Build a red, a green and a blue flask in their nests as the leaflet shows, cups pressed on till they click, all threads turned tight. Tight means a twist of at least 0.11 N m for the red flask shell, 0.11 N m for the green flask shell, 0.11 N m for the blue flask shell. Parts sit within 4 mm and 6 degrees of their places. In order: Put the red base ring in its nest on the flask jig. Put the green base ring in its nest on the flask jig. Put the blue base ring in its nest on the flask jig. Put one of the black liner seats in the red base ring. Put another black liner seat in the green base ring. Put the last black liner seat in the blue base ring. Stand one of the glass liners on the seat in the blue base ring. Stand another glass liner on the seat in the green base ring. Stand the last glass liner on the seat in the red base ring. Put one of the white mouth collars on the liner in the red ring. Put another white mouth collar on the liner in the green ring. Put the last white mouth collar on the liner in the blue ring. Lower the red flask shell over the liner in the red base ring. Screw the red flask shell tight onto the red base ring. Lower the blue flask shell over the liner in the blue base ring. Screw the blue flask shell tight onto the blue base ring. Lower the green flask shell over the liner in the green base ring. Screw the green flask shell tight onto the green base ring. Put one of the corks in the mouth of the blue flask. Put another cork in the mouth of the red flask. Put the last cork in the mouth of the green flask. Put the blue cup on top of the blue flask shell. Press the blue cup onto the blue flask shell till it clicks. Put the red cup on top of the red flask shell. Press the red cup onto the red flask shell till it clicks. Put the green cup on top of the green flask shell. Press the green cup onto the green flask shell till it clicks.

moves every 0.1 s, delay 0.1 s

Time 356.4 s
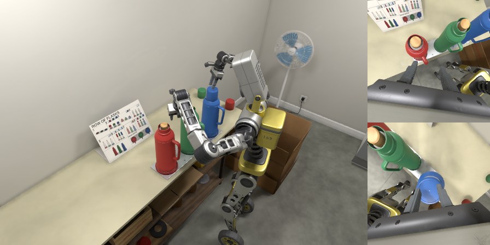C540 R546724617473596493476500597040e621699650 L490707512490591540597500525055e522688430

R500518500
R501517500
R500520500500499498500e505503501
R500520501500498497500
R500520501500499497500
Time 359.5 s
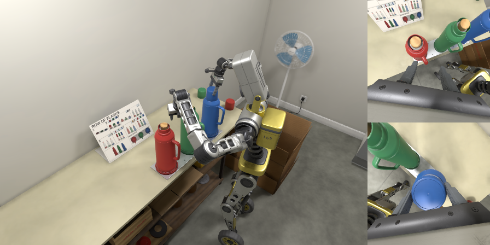C540 R548734617473596493476501597076e625703651 L490707512490591540597500525055e522688430

hold
R500496499
R500496499
hold
hold
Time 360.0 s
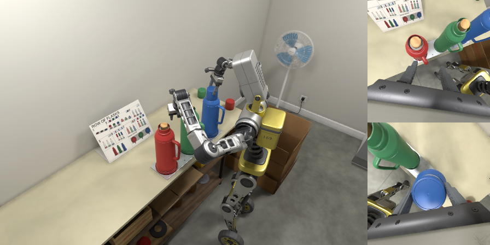C540 R548733617473596493476501597076e624702651 L489707512490591540597500525055e522688430

hold
hold
hold
hold
hold
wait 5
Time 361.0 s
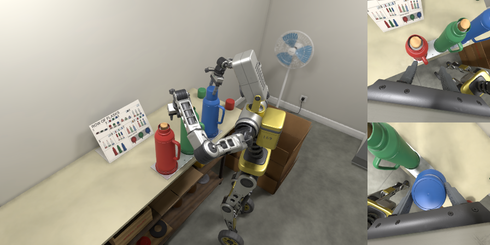C540 R548733617473596493476501597076e624702651 L489707512490591540597500525055e522688430

hold
hold
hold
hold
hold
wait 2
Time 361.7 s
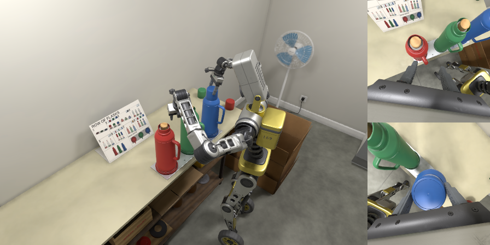C540 R548733617473596493476501597076e624702651 L489707512490591540597500525055e522688430

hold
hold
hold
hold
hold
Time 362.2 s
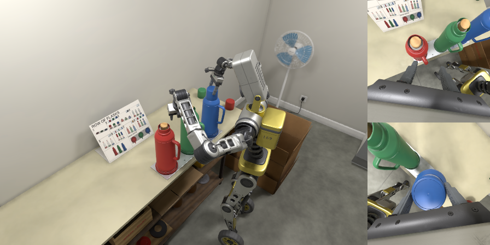C540 R548733617473596493476501597076e624702651 L489707512490591540597500525055e522688430

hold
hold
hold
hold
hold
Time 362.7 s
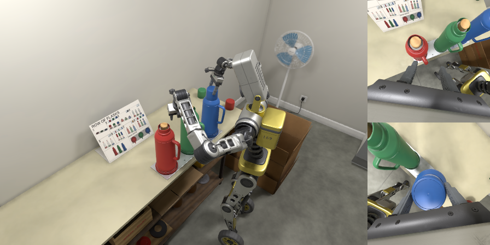C540 R548733617473596493476501597076e624702651 L489707512490591540597500525055e522688430

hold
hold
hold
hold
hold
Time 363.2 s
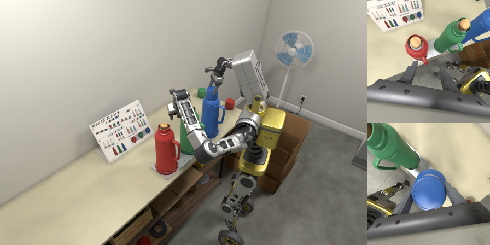C540 R548733617473596493476501597076e624702651 L489707512490591540597500525055e522688430

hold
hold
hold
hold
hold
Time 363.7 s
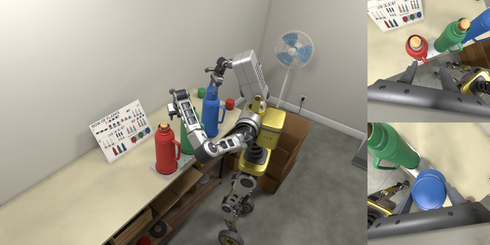C540 R548733617473596493476501597076e624702651 L489707512490591540597500525055e522688430

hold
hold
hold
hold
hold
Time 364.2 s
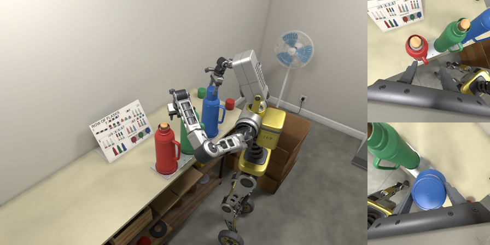C540 R548733617473596493476501597076e624702651 L489707512490591540597500525055e522688430

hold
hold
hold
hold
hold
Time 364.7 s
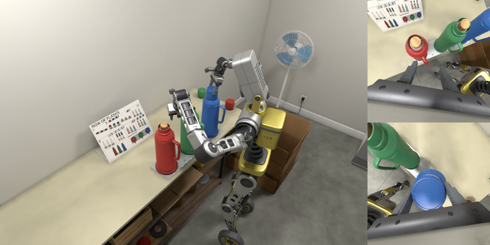C540 R548733617473596493476501597076e624702651 L489707512490591540597500525055e522688430

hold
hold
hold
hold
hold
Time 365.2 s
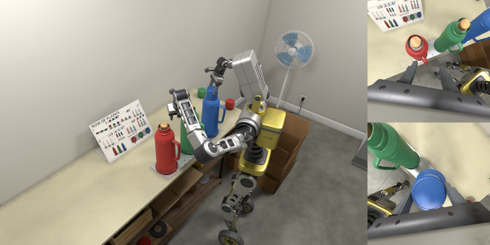C540 R548733617473596493476501597076e624702651 L489707512490591540597500525055e522688430

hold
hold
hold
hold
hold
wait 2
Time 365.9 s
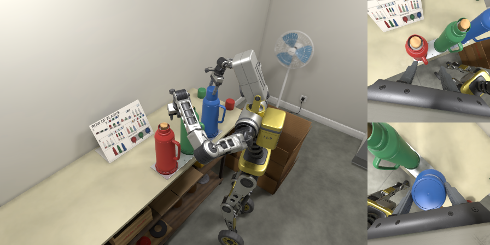C540 R548733617473596493476501597076e624702651 L489707512490591540597500525055e522688430

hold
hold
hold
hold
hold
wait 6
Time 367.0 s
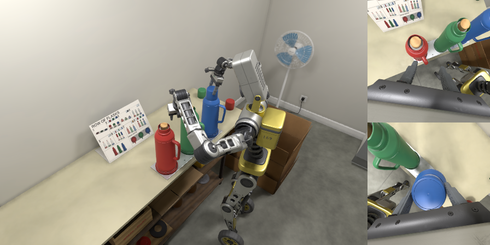C540 R548733617473596493476501597076e624702651 L489707512490591540597500525055e522688430

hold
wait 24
R500499500
R500500500
R501501500
R501501499
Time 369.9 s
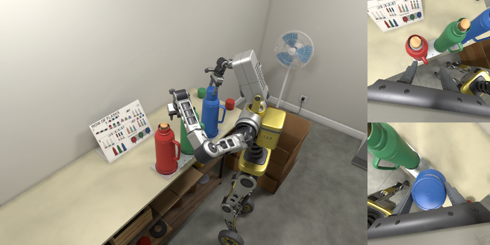C540 R547733617473596493476501597076e624703651 L489707512490591540597500525055e522688430

hold
hold
hold
R500500500500500500518
hold
hold
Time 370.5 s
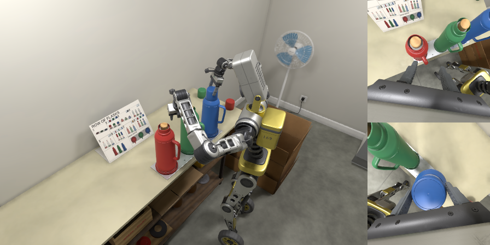C540 R547734617473596493476500597094e624703651 L490707512490591540597500525055e522688430

hold
R500493500
R499481499
R497475499
R497476499
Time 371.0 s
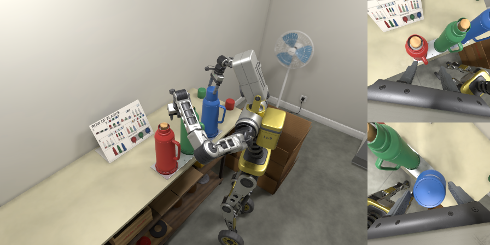C540 R547730617473596493476500597094e623701651 L490707512490591540597500525055e522688430

R498483500
hold
R500499500
R500500500500500500460
R500500500500500500460
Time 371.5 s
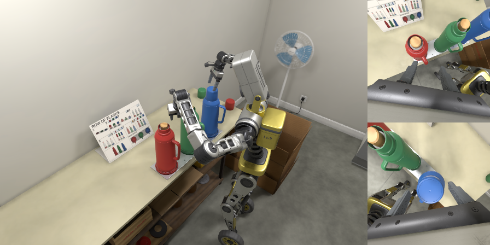C540 R546723617473596493476500597094e621699650 L490707512490591540597500525055e522688430

R500500500500500500460
R500500500500500500476
hold
hold
R500501500
R500506500
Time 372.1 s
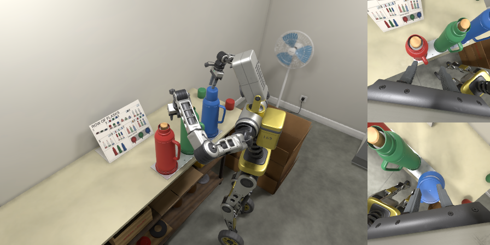C540 R546723617473596493476500597040e621699650 L490707512490591540597500525055e522688430

R500511500
R500514500e505501500
R500515500e505501500
R500515500e503505501
R500518500
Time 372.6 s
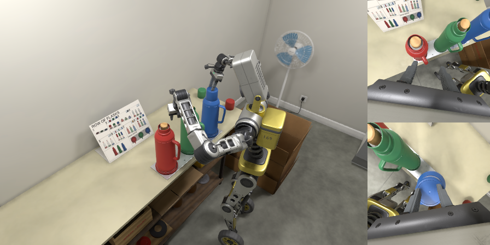C540 R546726617472596493476500597040e623699650 L490707512490591541597500525055e522687430

R500519501500498498500
hold
R500520501500501497500
R500518501500503497500
R500512501
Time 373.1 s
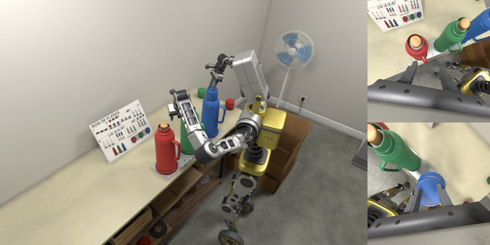C540 R546726617470595493476500597040e623700650 L490707512490591541597500525055e522688430

R500504501
R500498500500500497500
R500493500500499499540
R500493500500499500540
R501497500500500500540
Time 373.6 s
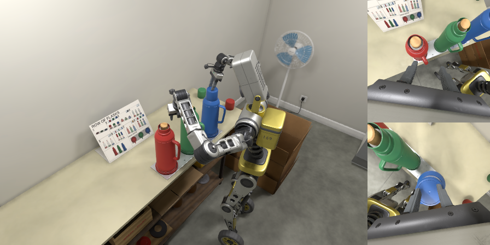C540 R546725617473596493476501597046e621699650 L489707512490591540597500525055e522688430

R500499500500500500518
hold
hold
R500502500
R501511500
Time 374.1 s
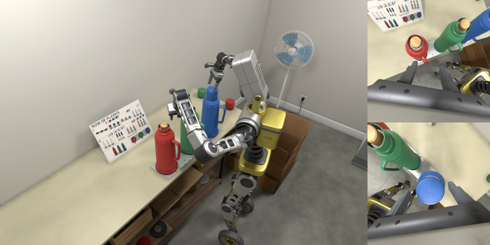C540 R547724617473596493476501597094e621699650 L490707512490591540597500525055e522688430

R503521501
R503522501
R502518501
R501510500
hold
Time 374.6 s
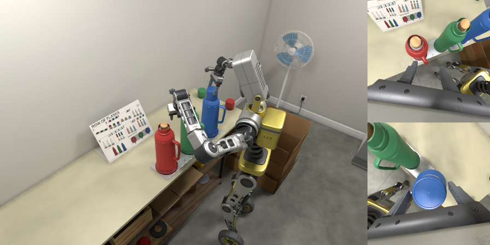C540 R548733617473596493476501597094e624703651 L490707512490591540597500525055e522688430

hold
R500500500500500500460
R500500500500500500460
R500500500500500500460
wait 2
R500500500500500500460
R500500500500500500490
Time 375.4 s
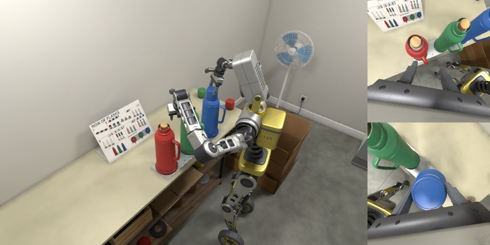C540 R548734617473596493476501597079e624703651 L490707512490591540597500525055e522688430

R500497500500500500490
R500495500500500500490
R500494500500500500490
R500495499
hold
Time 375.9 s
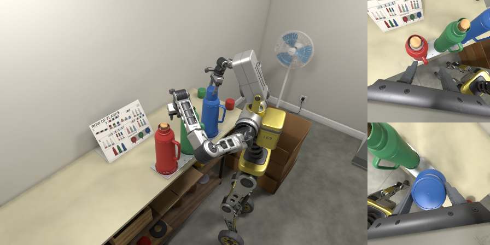C540 R548733617474596493476501597076e624703651 L489707512490591540597500525055e522688430

hold
hold
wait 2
R500501500
R500505500
R501505500500502500500
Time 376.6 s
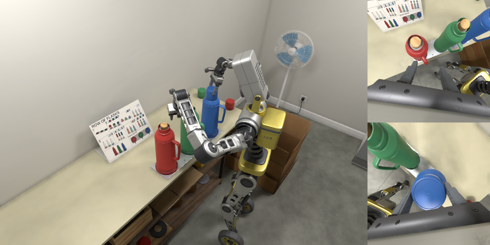C540 R547733617474596493476501597076e624703651 L490707512490591540597500525055e522688430

R501504500500504500500
R500504500500508500500
R500504501500511500500
R500504501500512500500
R500504501500512500500
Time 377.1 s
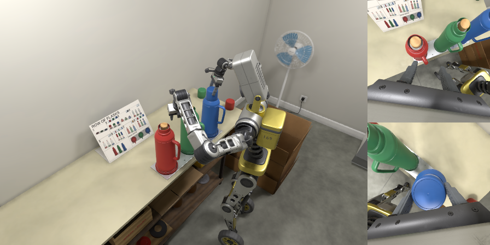C540 R548734617473596495485501599076e624703651 L490707512490591541597500525055e522688430

R500504501500512499500e499495499
R500504501500511499500
R500504501500508499500
hold
hold
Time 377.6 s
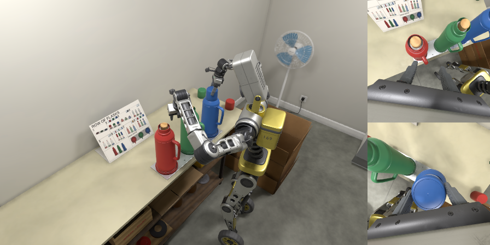C540 R547734618472596500501500600076e624701650 L490707512490591541597500525055e522688430

R501504500500502499528
hold
hold
R500501500
R500499500
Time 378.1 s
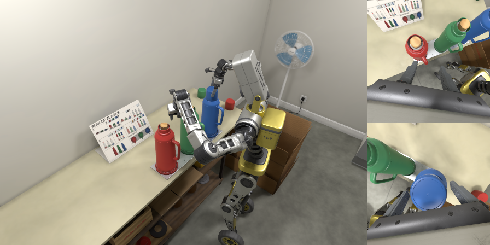C540 R548735618472596500503500600104e624701650 L490707512490591540597500525055e522688430

R500488500
R500475501500499500500
R500467506500497501500
R499467515500495501504
R498479531500491502500
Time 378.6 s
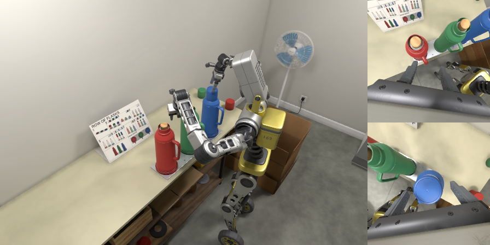C540 R548724619472596500501500600104e623699650 L490707512490591541597500525055e522688430

R498493547500487503500
R499503555500486504500
R500507555499487504500
R502509554499487504500
R503510554500488504500
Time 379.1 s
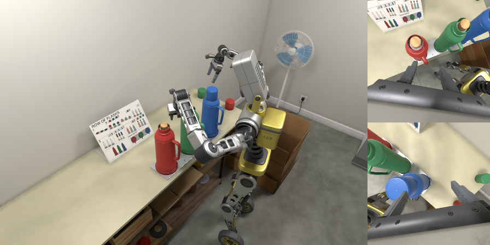C540 R547722645467594491478501597108e629703650 L490707512490591541597500525055e522688430

R505511554500489504500e505503500
R506512553499489504500
R509514553499490504500
R511518551499491504500
R513521549499492504500
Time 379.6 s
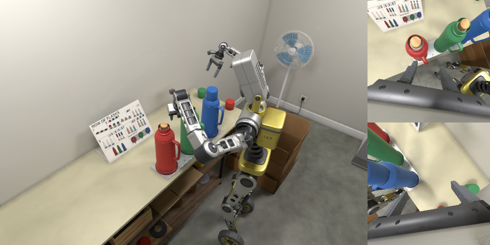C540 R551729674463591482458501591108e630706651 L490707512490591541597500525055e522687430

R516524546499493504500
R519528542499495503500
R522532538499496503500
R525537531499497503500
R528540524498498503500
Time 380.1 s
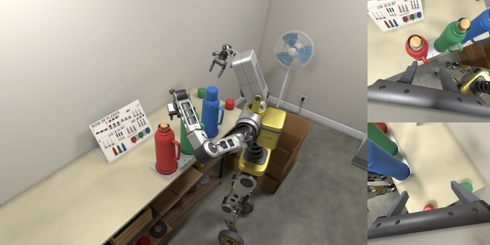C540 R562743697459588475449501586108e624709652 L490707512490591541597500525055e522687430

R530542517498499503500
R530544511499500503500
R532545507499503503500
R532545503499505502500
R532545499500506501500
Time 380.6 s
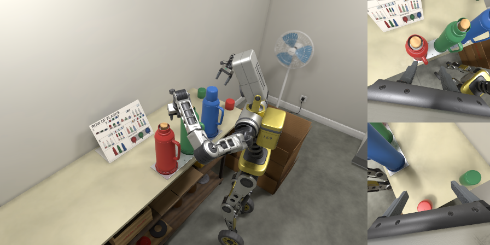C540 R578767704453584472450500586108e628717652 L490707512490591541597500525055e522687430

R532545497500507500500
R532545495500509500500
R530545494500509500500
R528542493500509500500
R524538493500508500500
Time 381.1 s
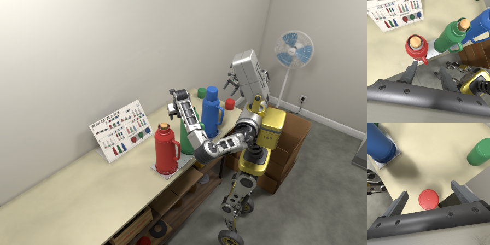C540 R595792701449584479463500593108e643721648 L490707512490591541597500525055e522687430

R515530495500505500500
R506522498
R501512500
hold
hold
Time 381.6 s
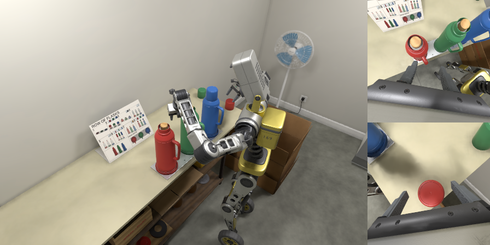C540 R600804700448584482469500595108e644723648 L489707512490591540597500525055e522687430

hold
R499510500
R499520500501500500500
R499527500
R500528500
R500524500
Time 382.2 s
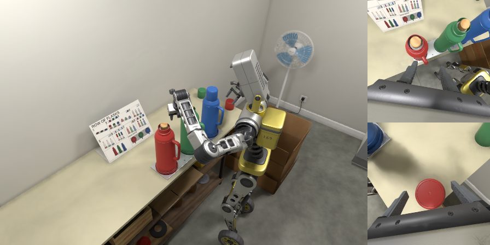C540 R600811700448584483469500595108e640727648 L490707512490591540597500525055e522687430

R500517500
R500509500
hold
hold
R500500500500500499460
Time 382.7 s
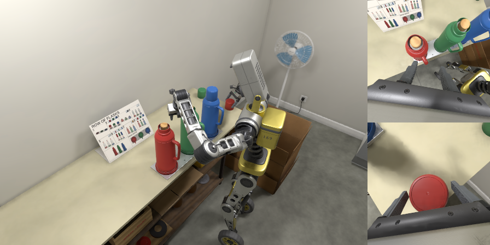C540 R600819699448584483469500595108e636734648 L490707512490591540597500525055e522687430

R500500500500500499460
R500499500500500500460
R500499500500500500490
R500500500500500500490
R500500500500500500490
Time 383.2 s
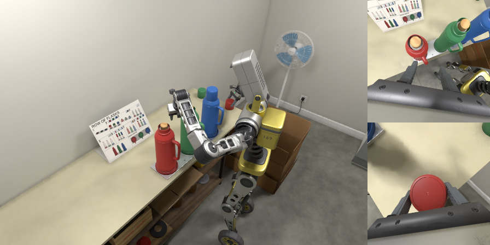C540 R600819699449584483469500595079e636734648 L490707512490591540597500525055e522687430

R500500500500500500490
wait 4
R500488500
R498475501
R489465503500497500500
R476462505499493501500
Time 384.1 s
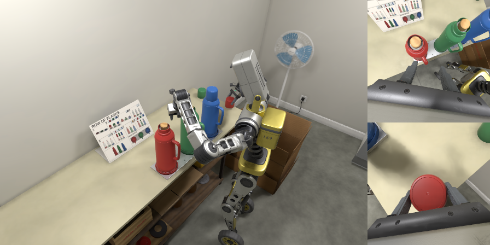C540 R600814700449584483469500595079e639729648 L490707512490591540597500525055e522687430

R468461506499491500500
R465460505500491500500
R464459503500491500500
R464459501500491500500
R464460499500491500500
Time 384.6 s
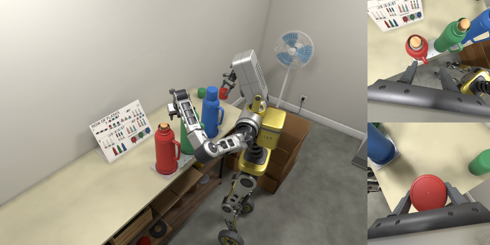C540 R582790702452584475453500588079e632725650 L490707512490591540597500525055e522687430

R464460497500492500500
R464459494500493500500
R464459492500493500500
R465460490500494500500
R465460487500495501500
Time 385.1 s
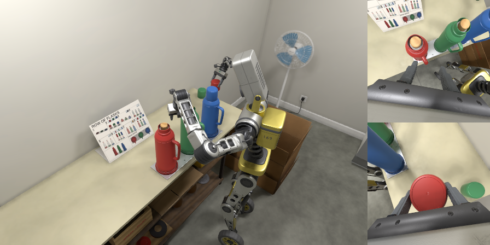C540 R562768700457584468441500581079e618719652 L490707512490591540597500525055e522687430

R466460484500495501500
R466461482500496500500
R467462479500497500500e485480498
R468462476
R470463474500499500500
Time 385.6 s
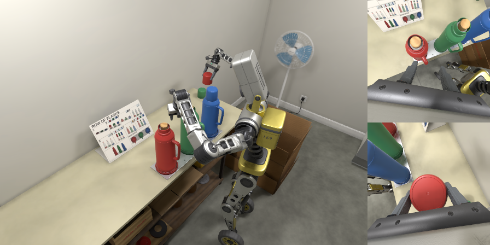C540 R544746691459584465435500576079e608709651 L489707512490591540597500525055e522687430

R470465471
R471466468499501500500
R473467465
R475468463500502501500
R477470461500504501500
